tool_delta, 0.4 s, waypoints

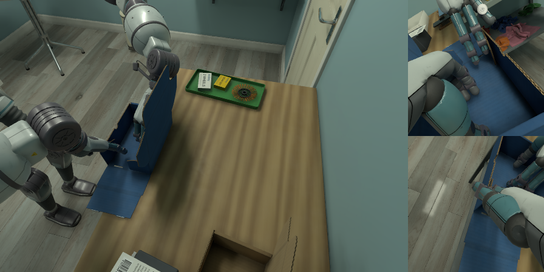R -331 662 379, -16 91 -37, 37 40 83, 35, tips 73 128 92, 38 178 119, 7 190 126. L -202 705 585, -10 100 0, 26 2 97, 58, tips 21 -18 153, 29 -98 154, 6 -97 154. Base. Camera 1529, 0 78 63, 100 0 0

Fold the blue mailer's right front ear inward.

R475443523500503505499t499500500i503501499m499500500 L500503512500502500506t501503500i500500500m499495502 B500500500
